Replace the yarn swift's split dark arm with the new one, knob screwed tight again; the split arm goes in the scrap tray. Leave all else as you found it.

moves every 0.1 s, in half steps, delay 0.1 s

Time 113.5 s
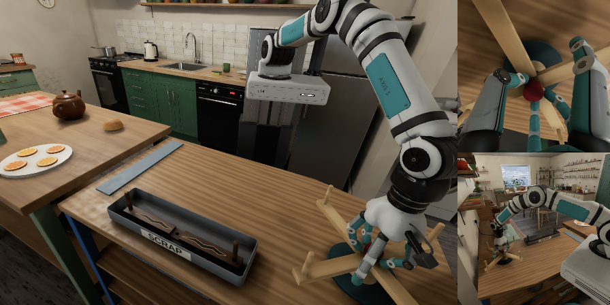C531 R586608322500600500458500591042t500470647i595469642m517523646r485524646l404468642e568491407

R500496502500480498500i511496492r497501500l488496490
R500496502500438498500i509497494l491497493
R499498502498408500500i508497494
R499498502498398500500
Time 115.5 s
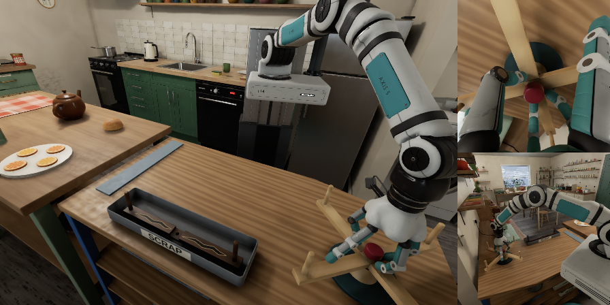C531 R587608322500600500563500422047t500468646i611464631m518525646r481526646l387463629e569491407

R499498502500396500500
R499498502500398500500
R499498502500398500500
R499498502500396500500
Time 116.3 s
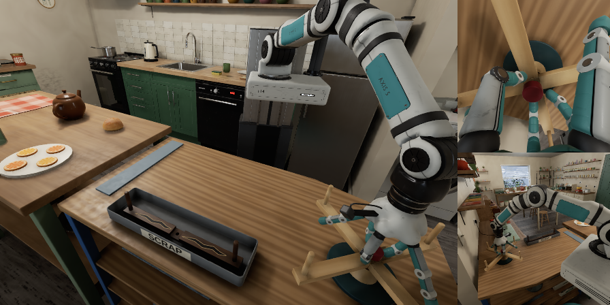C531 R587608321500600500570499571047t500468646i611464631m518525646r481526646l387463629e568491407

R499498504500398500500t500505500m497496500r503496500
R499498502500404500500t500508500m495493500r505493500
R499496502500440500500t500505500m497496500r503496500
Rt500505500m497496500r503496500
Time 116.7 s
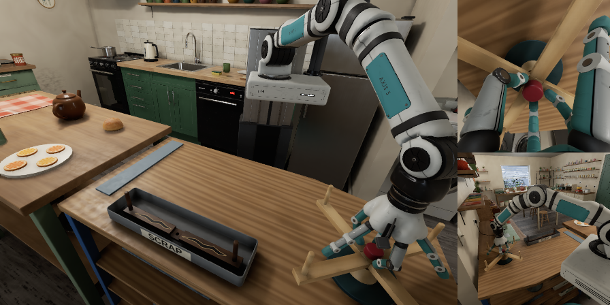C531 R587608322500600500510500599039t500473647i611464631m516522647r484522647l387463629e569491407

Rt500501500m500499500r501500500
R499498502500508498500t500508496i500500499m496494497r504494497l502501502
R499498504500544498500t500517490i498501502m491488492r509488492l506502505
R499498504500584500500t500524485i495502504m487483488r512484488
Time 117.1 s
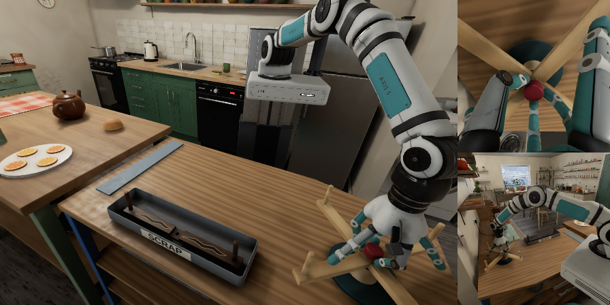C531 R587608321500600500504500600032t500475647i611464631m514519646r486519646l388464629e568491407

R499496504500600502500t500525485i494502505m487483488r512484489l506502505
R499496504500604500500t500527482i494502505m485481486r513482487l506502505
R497496505500606500500i494502505l506502505
R497496505500606500500t500527482r514482487l506502504
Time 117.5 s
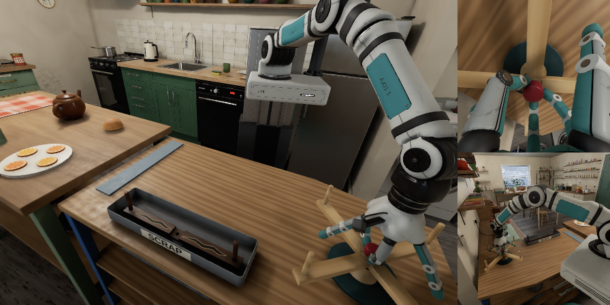C531 R587608321500600500574500567027t500477645i604467637m512517645r487516644l396466636e569491407

R497496505500604500500r515482486l506502504
R497496505500604500500m487480486l507502504
R497496505502606500500r516482486l507502504
R497496505502606500500l507502504
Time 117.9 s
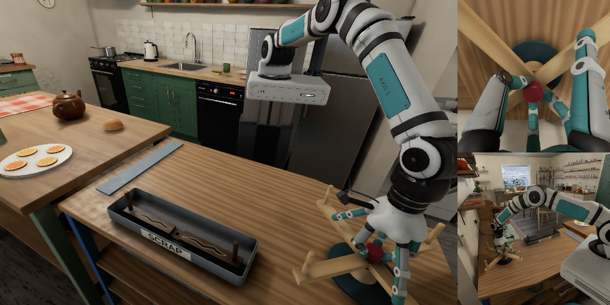C531 R587608321500600500600500494027t500478645i600468640m512518645r487517645l403469641e569491407

R497496505500604500500
R497496507500604500500t500526483l504501502
R497496507502606500500
R497496507502606500500
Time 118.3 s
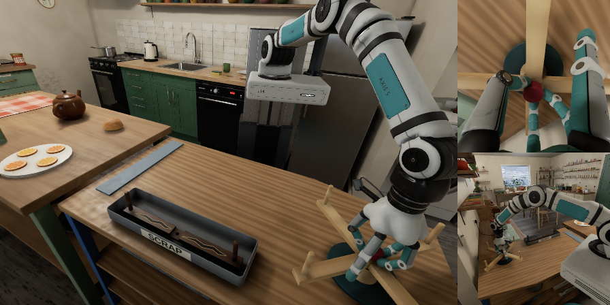C531 R587608321501600499573499432027t500478645i600468640m512518645r487517645l409470644e568491407

R497496507502604501500
R497496507502604500500
R499496506502606500500t500525484m485479484l501501500
R499496506502606500500
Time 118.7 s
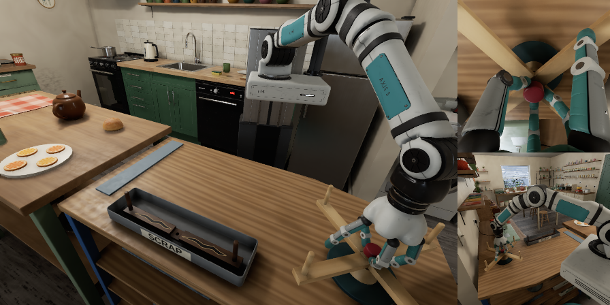C531 R586608321500600500502500400027t500479645i600468640m513518646r488518645l410470645e568491407

R499496506502604500500
R499496506502604500500
R499496506502606500500
R499496506500606500500
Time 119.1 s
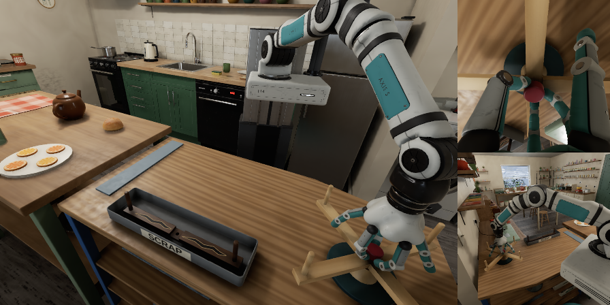C531 R586608321500600500430500428028t500479645i600468640m514518646r489518645l411471645e568491407

R499496506500604500500
R499496506502604500500m482480484
R499496504502606500500
R499496504500606500500
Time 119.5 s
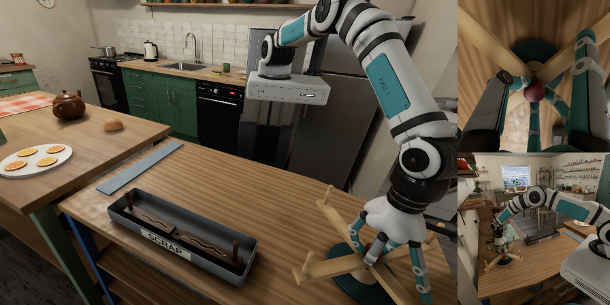C531 R586608321500600500400500510027t500478645i600468640m515517646r490518645l411471645e569492407

R499496504500604500500t500523486m484482486r511483488
R499496504500604498500t500511495m492492495r505492496
R499496504500604498500t500500499m500499500r501500500
R499496504500578500500t500500499m501500500r500501500
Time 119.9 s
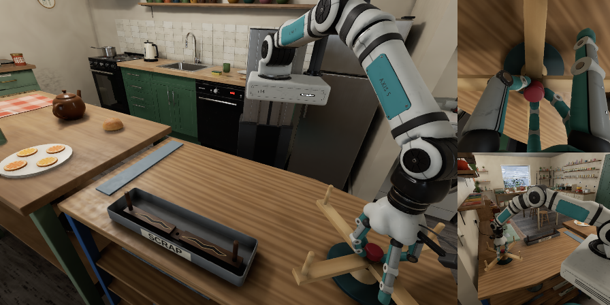C531 R587608321500600500437500578028t500477646i600468640m515517646r489518645l411471645e569491407

R499496504500536500500t500500499m500501500
Rr499501499
Rt500500499i501500499m500503500r498502500l498499499
Rt500496500i503499498m503506500r495506501l494498497
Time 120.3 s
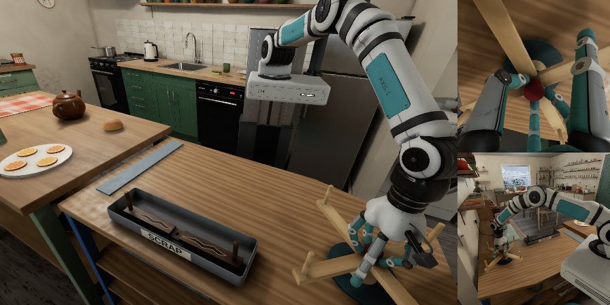C531 R587608322500600500459500591032t500474646i600468640m516518646r489519645l411471645e569491407

Rt500494500i508497494m503507500r495506501l486495492
Rt500493500i508497493r495505501l484495490
Rt500497501i508497493l485495490
R498498500500472500500i507498494l489496492
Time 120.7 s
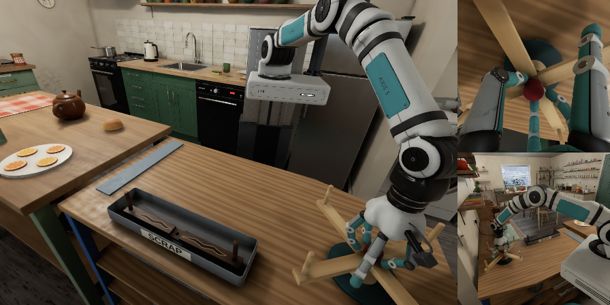C531 R587608322500600500459500591046t500468646i606466636m519525646r483525646l397467637e569491407

R499498502500432500500i507498494r499501501
R499498502500406500500i504499496l497499497
R499498502500400500500i502499498
R499498502500398498500r499500500l498499498
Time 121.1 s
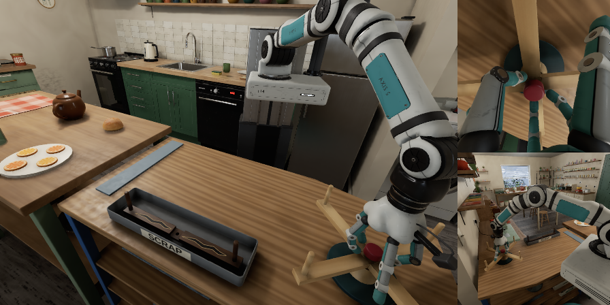C531 R587608322500600500418500557048t500468647i612464630m519526646r482526647l389464631e569492407

R499498502500398498500l497499497
R499498502500400500500
R499498502498400500500
R499498502500398500500
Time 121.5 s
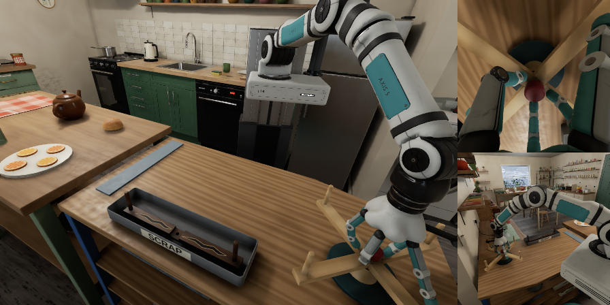C531 R587608322500600500401500483048t500468647i613463629m519526646r481526647l388464630e569492407

R499496502500398500500
R499496502500398498500
R499498502500398498500
R497498503500400500500
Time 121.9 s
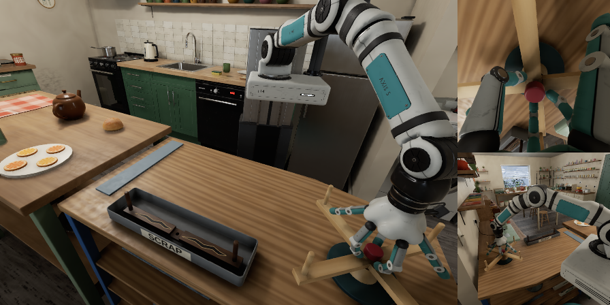C531 R587608322501600500442500419048t500468647i613463629m519526646r481526647l388464630e568492407

R499498502500400500500
R499498502500398500500
R499498502498398500500
R499496502498398500500
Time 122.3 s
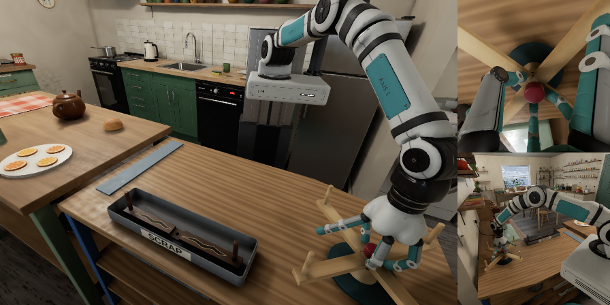C531 R587608322500600500506500400048t500468647i613463629m519526646r481526647l388464630e569492407

R499496502500400500500
R499498502500400500500
R499498502500398500500
R499498502500398500500
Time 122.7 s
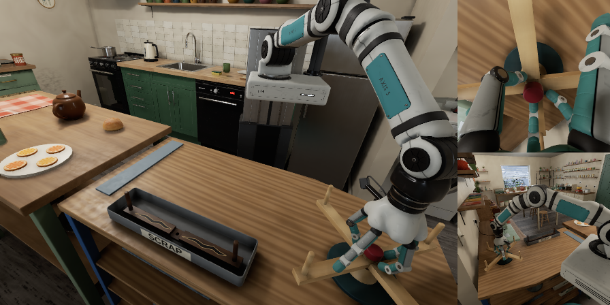C531 R587608322500600500574500433048t500468647i613463629m519526646r481526647l388464630e569492407

R499498502500400500500m500501500l499500499
R499498504500400500500t500504500m498498500r502497500
R499496504500398500500t500507500m496495500r504494500
R499496502500426500500t500510500m494492500r506492500
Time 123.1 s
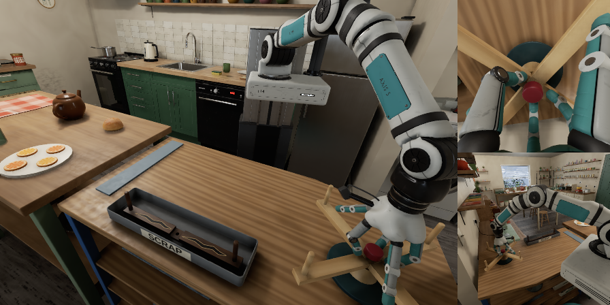C531 R587608322500600500599500514045t500470647i613463629m518525646r482525647l389464631e569492407

R498498500500468500500t500511500m493491500r507491500
Rt500500499m497496500r503496500
R499500502t500501499m500499500r501499499
R499502502500510500500t500515492i498501502m494491494r507490493l499500499
